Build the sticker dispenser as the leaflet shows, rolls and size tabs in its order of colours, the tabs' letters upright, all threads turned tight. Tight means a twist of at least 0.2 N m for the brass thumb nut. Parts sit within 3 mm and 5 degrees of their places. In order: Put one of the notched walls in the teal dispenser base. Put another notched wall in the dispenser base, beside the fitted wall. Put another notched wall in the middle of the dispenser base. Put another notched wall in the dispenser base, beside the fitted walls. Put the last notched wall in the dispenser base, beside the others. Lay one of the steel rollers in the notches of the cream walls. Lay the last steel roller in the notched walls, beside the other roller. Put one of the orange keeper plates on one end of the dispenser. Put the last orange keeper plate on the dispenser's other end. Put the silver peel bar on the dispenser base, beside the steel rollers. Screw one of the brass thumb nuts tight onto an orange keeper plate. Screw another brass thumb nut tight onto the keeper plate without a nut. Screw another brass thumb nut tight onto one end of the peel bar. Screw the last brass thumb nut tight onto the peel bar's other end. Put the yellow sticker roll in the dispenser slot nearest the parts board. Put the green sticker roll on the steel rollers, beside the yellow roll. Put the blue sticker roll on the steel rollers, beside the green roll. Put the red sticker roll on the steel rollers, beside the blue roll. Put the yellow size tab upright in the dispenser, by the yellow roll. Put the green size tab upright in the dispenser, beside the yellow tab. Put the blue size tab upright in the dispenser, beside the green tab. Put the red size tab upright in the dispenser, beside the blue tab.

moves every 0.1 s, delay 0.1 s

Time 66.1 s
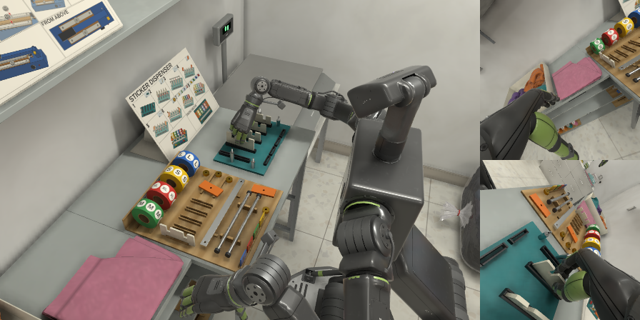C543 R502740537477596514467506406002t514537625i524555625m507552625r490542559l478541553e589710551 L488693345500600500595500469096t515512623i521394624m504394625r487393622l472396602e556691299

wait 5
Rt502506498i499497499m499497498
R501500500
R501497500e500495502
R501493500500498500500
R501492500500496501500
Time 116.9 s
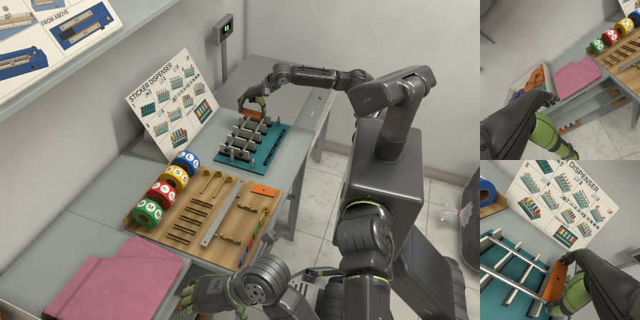C543 R517728573503600500409502542081t515500624i523598626m507596625r490541560l479540554e613687559 L488693345500600500595500469096t515512623i521394624m504394625r487393622l472396602e556691299

R519501545
R512507530500499500500
R506514513
R502511504
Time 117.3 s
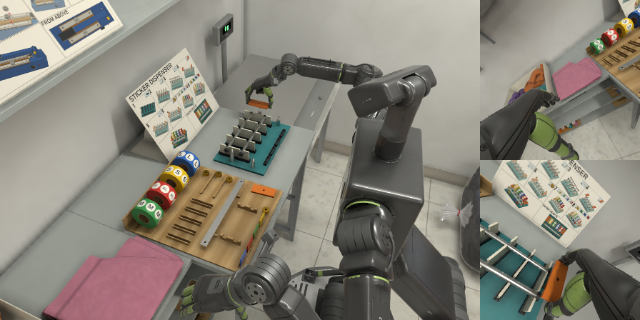C543 R522731584503600500409503540081t515500624i523598626m507596625r490541560l479540554e617684558 L488692345500600500595500469096t515512623i521394624m504394625r487393622l472396602e556691299

hold
R500499500501500500500
R500499499
hold
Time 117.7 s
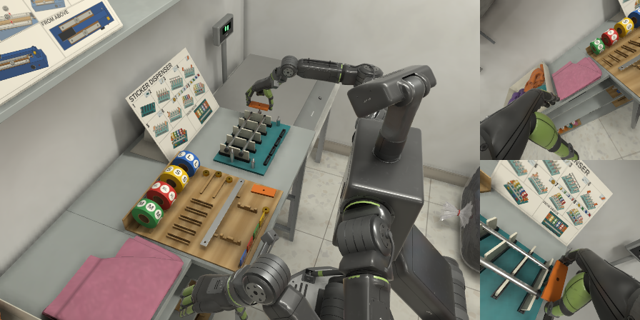C543 R523732585503600501409502540081t515500624i523598626m507596625r490541560l479540554e617684558 L488693345500600500595500469096t515512623i521394624m504394625r487393622l472396602e556691299

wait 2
R499500499
hold
R499499499
R499499499
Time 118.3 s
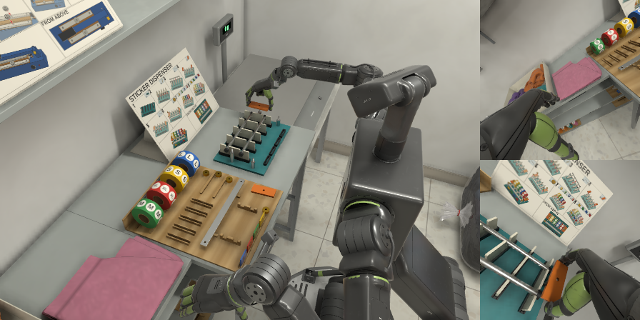C543 R522733584503600501409502540081t515500624i523598626m507596625r490541560l479540554e617684558 L488693345500600500595500469096t515512623i521394624m504394625r487393622l472396602e556691299

hold
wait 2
Rt501506501r500501499l500501499
hold
hold
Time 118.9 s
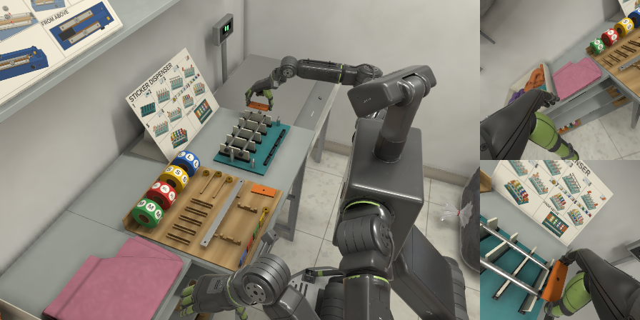C543 R522732584503600501409502540081t516501624i523598626m507596625r490541559l478541554e617684558 L488693345500600500595500469096t515512623i521394624m504394625r487393622l472396602e556691299

hold
R502501500499499500500
R503502501
R502504501
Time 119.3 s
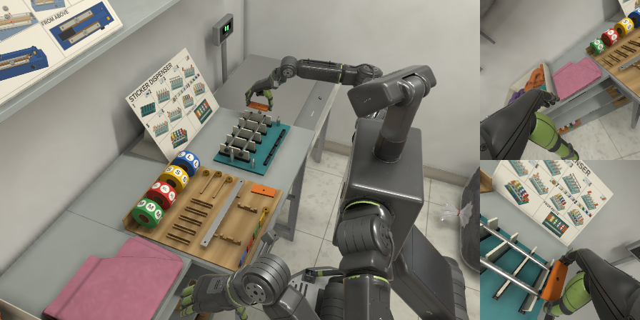C543 R523733584503600500408503540081t516501625i523598626m507596625r490542559l478541554e618683558 L488693345500600500595500469096t515512623i521394624m504394625r487393622l472396602e556691299

R501505500
R500506500t499505500
R499506500500499501500
R499507500
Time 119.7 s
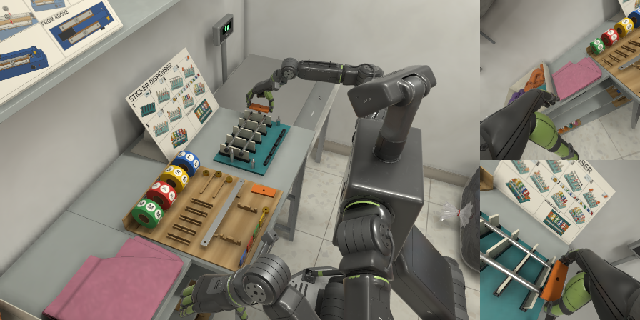C543 R523735584503600500408503539081t516501624i523598626m507596625r490542559l478541554e618684558 L488693345500600500595500469096t515512623i521394624m504394625r487393622l472396602e556691299

R500508500
R500506500
R500503500
hold
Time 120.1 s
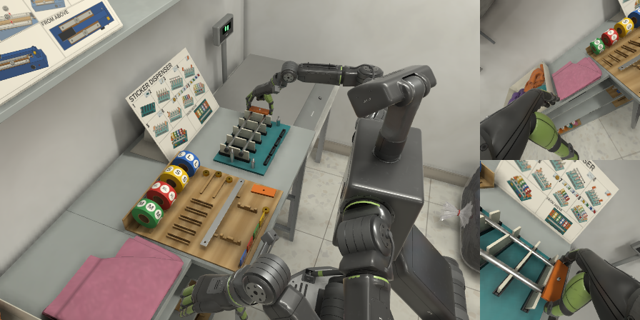C543 R523739584502600500408502539081t515500624i523598626m507596625r490542559l478541554e618684558 L488693345500600500595500469096t515512623i521394624m504394625r487393622l472396602e556691299

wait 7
Rt499503500m500497500
Rt500501500m500499500
Rt500498500i500502500m500502500
Rt500496500i500504500m500504500
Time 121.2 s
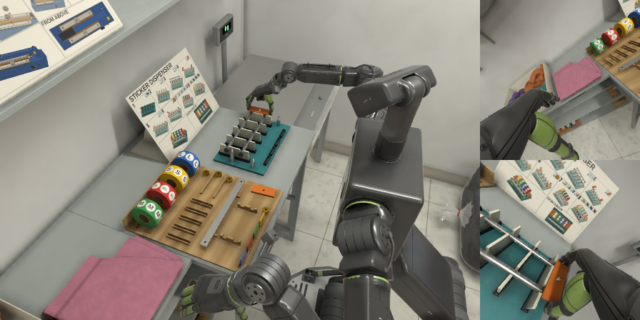C543 R523739584502600500408502539082t515500624i523598626m507596625r490542559l478541554e618684558 L488693345500600500595500469096t515512623i521394624m504394625r487393622l472396602e556691299

Rt500492500i500505499m500506500r500500501l500499501
Ri500501500m500504500r500500502l500498503
Rt500497500i500499500l500499504
Rr500500502l501499504
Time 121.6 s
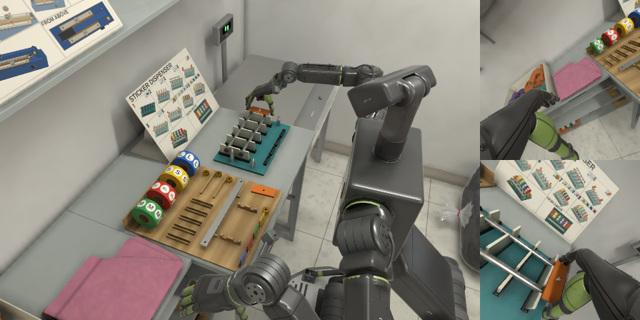C543 R523739584502600500408502539095t515492624i523602625m507602625r490542561l478539555e618684558 L488693345500600500595500469096t515512623i521394624m504394625r487393622l472396602e556691299

R500494499t500499500i501500500m500501500r500500502l501500502
R500483498t500499500l500500502
R499477488i500501500r500500502
R498480469l500500501
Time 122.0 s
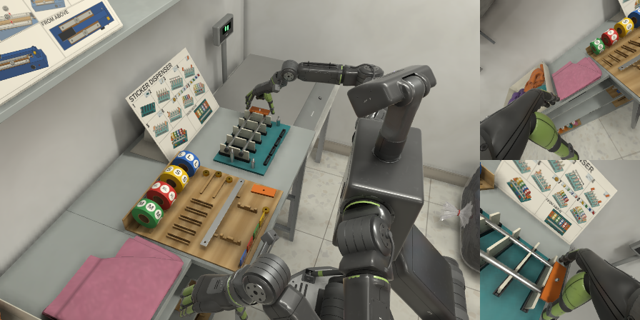C543 R523733582502600500408502539096t515491624i524602625m507602625r490542563l478539559e619682558 L488692345500600500595500469096t515512623i521394624m504394625r487393622l472396602e556691299

R498487455500499499500r500500502
R497495449r500499501
R496501446499499500500r500499501
R497503446499498500500r500499501
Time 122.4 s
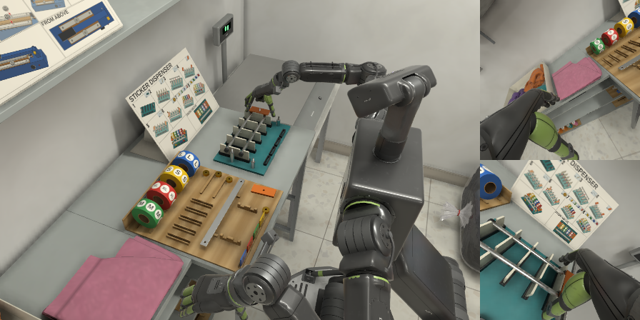C543 R521729564502600500408502538096t515491624i523602626m507602625r490541565l478539559e619682558 L488693345500600500595500469096t515512623i521394624m504394625r487393622l472396602e556691299

R497503446
R496502446500499499500e483517502
R496503446500499499500e476520501
R496502447500498500500e471526498
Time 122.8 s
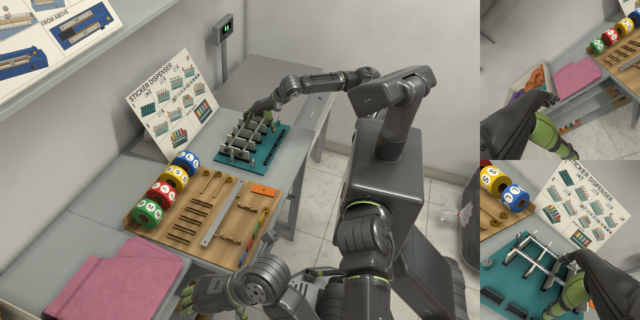C543 R520731540502600500407502537096t515491624i523602626m507602625r490540566l479539559e611689559 L488692345500600500595500469096t515512623i521394624m504394625r487393622l472396602e556691299

R497503447
R497503447
R498503447500499499500
R500503447500498499500
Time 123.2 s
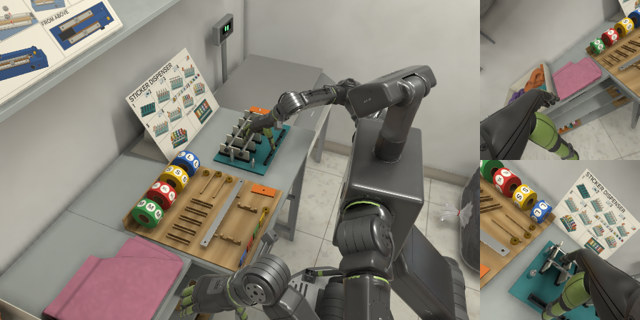C543 R518732516501600501406501535096t515491624i523602626m507603625r490540566l479539559e594703555 L488693345500600500595500469096t515512623i521394624m504394625r487393622l472396602e556691299

R503502447
R506502447
R508508450500499500500e456513477
R508519456e467511479
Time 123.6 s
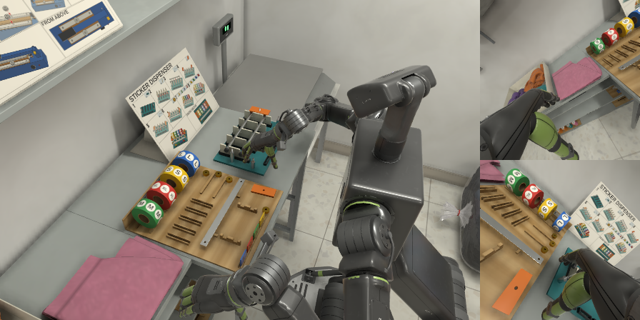C543 R520734489501600501406501533096t515491624i523602626m507603625r490540566l479539559e574712545 L488693345500600500595500469096t515512623i521394624m504394625r487393622l472396602e556691299

R506525468500499499500e482516481
R503525483499499499500e497515489
R501519495
R501509500
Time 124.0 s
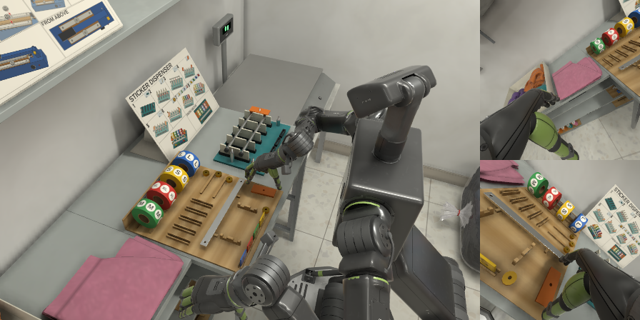C543 R521744480502600501405501532096t515491624i523602626m507603625r490540566l479539559e570718540 L488693345500600500595500469096t515512623i521394624m504394625r487393622l472396602e556691299

hold
hold
hold
hold
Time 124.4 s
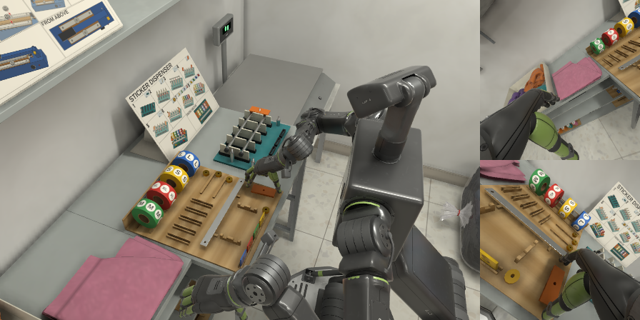C543 R522744480502600501405501532096t515491624i523602626m507603625r490540566l479539559e570718540 L488693344500600500595500469096t515512623i521394624m504394625r487393622l472396602e556691299

R501500502
hold
hold
R500499501
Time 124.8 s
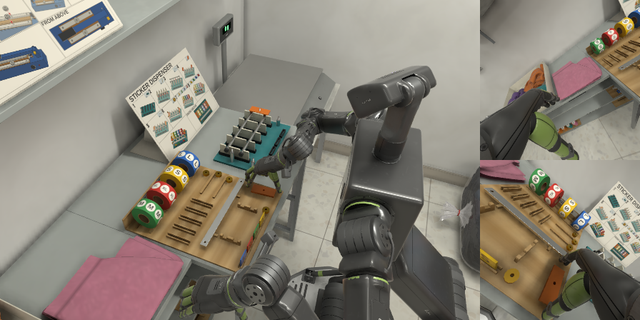C543 R522744480502600501405501532096t515491624i523602626m507603625r490540566l479539559e571718540 L488693345500600500595500469096t515512623i521394624m504394625r487393622l472396602e556691299

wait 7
R500505501
R500511502500501501500
R500512502
R501510501
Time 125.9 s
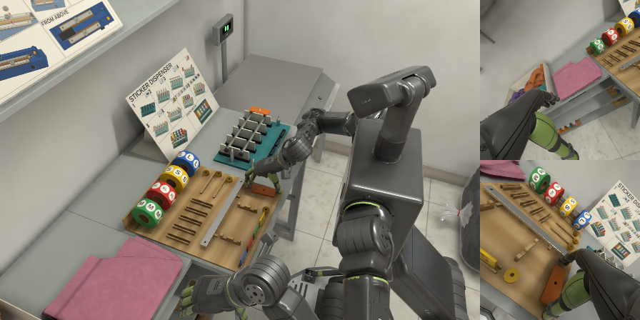C543 R522748480501600501406501533096t515491624i523602626m507603625r490540566l479539559e573720540 L488693345500600500595500469096t515512623i521394624m504394625r487393622l472396602e556691299

R500505501
R501503501
hold
Rt500507501i500496500m500493501
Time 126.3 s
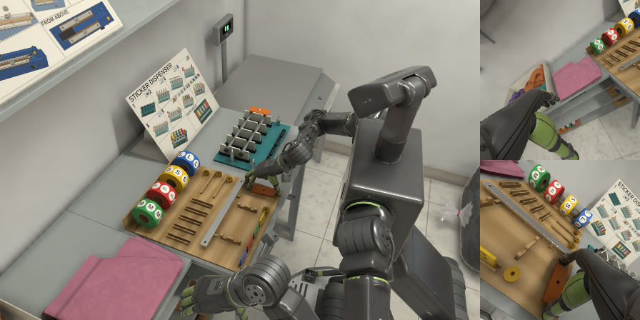C543 R522749480500600501406499533096t515491624i523602626m507602625r490540566l479539559e574720541 L488693344500600500595500469096t515512623i521394624m504394625r487393622l472396602e556691299

Rt500513501i500490500m500487501
Rt500512500i500490499
Rt500511499i500491499m500488500
Rt500499500i501500500m500497500
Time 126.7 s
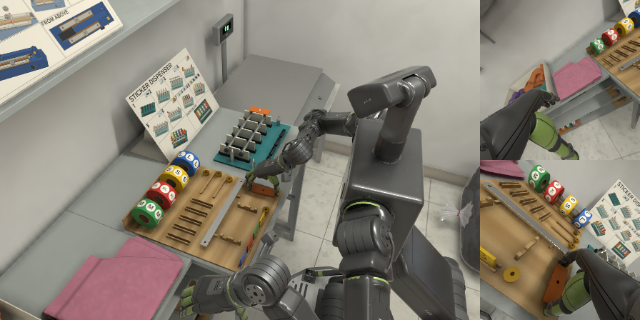C543 R521749480500600501406499533081t515499624i524594625m507595625r490540566l479539559e574720541 L488693345500600500595500469096t515512623i521394624m504394625r487393622l472396602e556691299

Rt500504501i500498501m500498500r500500499l500500499
R501501501i500497501r500500497l501500497
R501491502t500507501i499495501m500497501
R497480505r500500497
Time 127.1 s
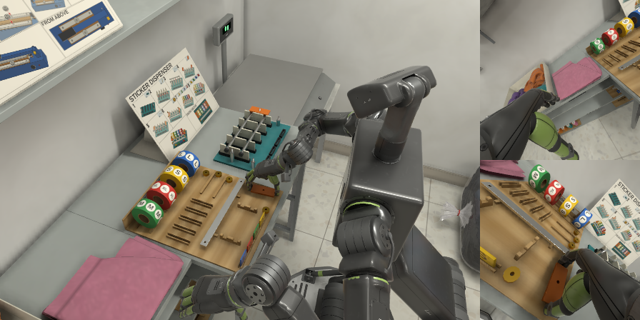C543 R522749481501600501406500533081t515499624i524594625m507595625r490540564l479539558e573719541 L488693345500600500595500469096t515512623i521394624m504394625r487393622l472396602e556691299

R486475518500501500500r500500497l500501498
R476477533500502499500
R471479541500502499500e509475518
R470480542500502500500t501507501i500496500r499501499l500501499e509477516
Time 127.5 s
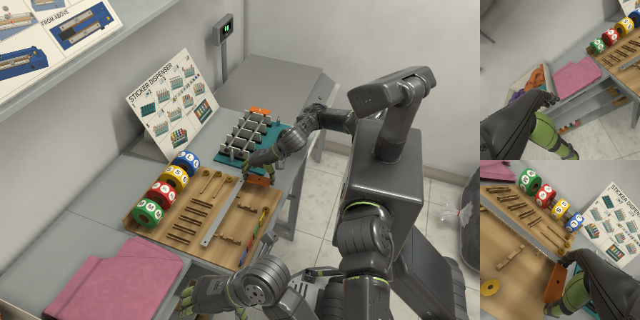C543 R512738493502600501406502535080t515498624i523594626m507594626r490540561l479540555e574711546 L488693345500600500595500469096t515512623i521394624m504394625r487393622l472396602e556691299

R470480542500503501500e507481512
R470481540500503501500e504484509
R470482540500503501500
R472485538
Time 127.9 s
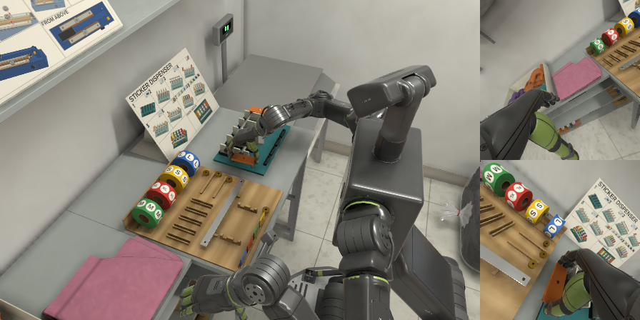C543 R501731509502600501408501539080t515499625i524594625m507594626r490541560l478541554e575703550 L488693345500600500595500469096t515512623i521394624m504394625r487393622l472396602e556691299

R481497527500501500500
R490509515500501500500
R497509505500501501500
hold
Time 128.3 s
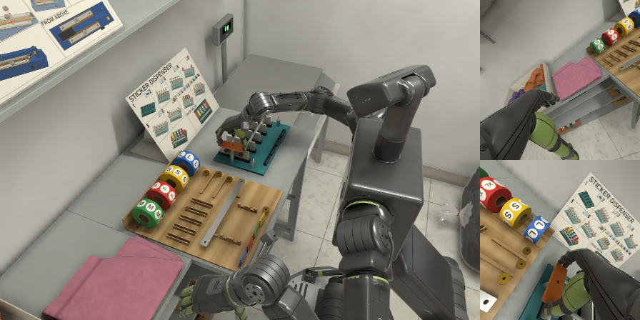C543 R493731519503600501408502540080t515499625i524594625m507594626r490541560l478541554e576703550 L488693345500600500595500469096t515512623i521394624m504394625r487393622l472396602e556691299

hold
hold
hold
hold
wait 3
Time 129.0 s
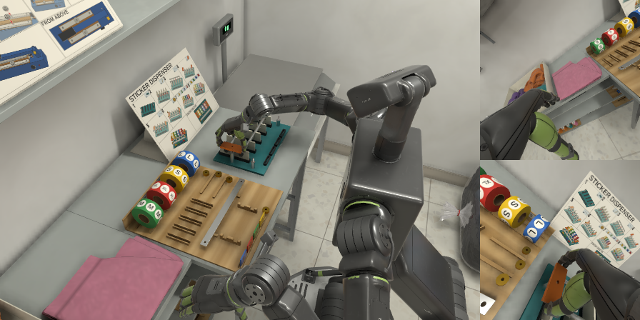C543 R493731518502600501409501541080t515499625i524594625m507594626r490541560l478541554e576703550 L488693345500600500595500469096t515512623i521394624m504394625r487393622l472396602e556691299

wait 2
R500499501503500500500
R499500501506500499500
R499502500505500499500
R500503500503500500500
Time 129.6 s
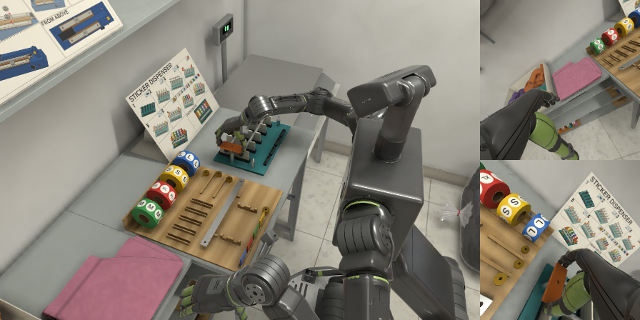C543 R493732519503600507409500541080t515499625i524594625m507594626r490541560l478541554e574703550 L488693345500600500595500469096t515512623i521394624m504394625r487393622l472396602e556691299

R501505500502500500500
R501507501
R500508501
R500509501
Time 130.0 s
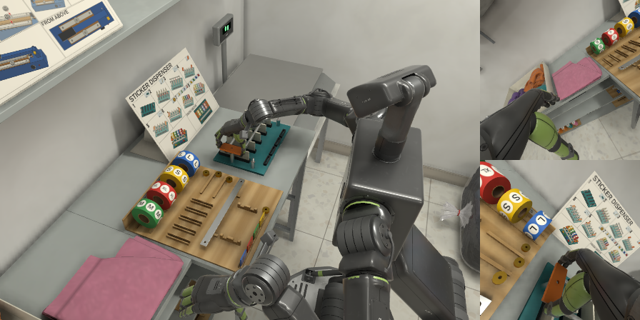C543 R493735519503600509409499541080t515498625i524594625m507594626r490541560l478541554e574704549 L488693345500600500595500469096t515512623i521394624m504394625r487393622l472396602e556691299

R500507500
R501504500
R501502501
hold
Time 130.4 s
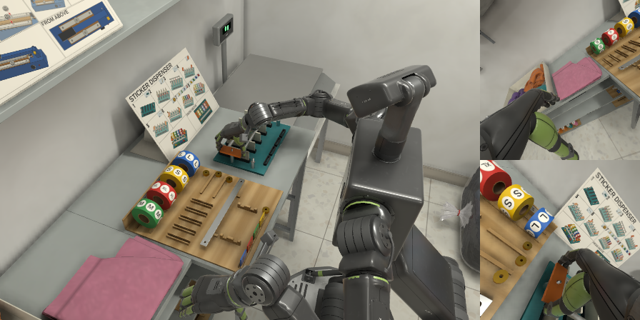C543 R493737519503600509409499540080t515498625i524593625m507594626r490541560l478541554e575705549 L488693345500600500595500469096t515512623i521394624m504394625r487393622l472396602e556691299

hold
Rt500505500i500497500m500498499
Rt500502500i500499500m500499500
Rt500499500i500501500m500501500
Rt500497500i500503500m500503500
Rt500495500i500505500m500505500
Rt500495500i500506500m500506500r500500502l500499502
R500499500t500497500r500499503l501498503
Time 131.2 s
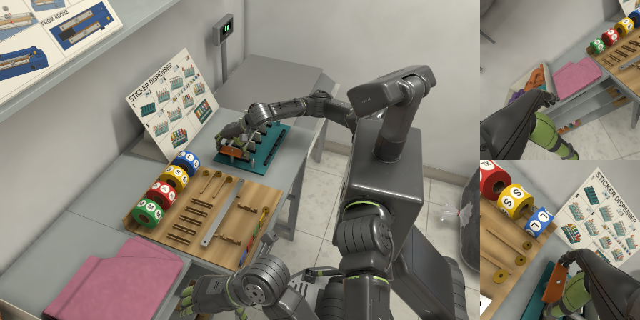C543 R493737519503600509409499541092t515493624i524599625m507599626r490541560l478541555e575705549 L488693345500600500595500469096t515512623i521394624m504394625r487393622l472396602e556691299

Rr500498503l500499504
R500497500t500501500r500499503l501499503
R501488499
R501478495t500505500i500495500m500496500r500501503
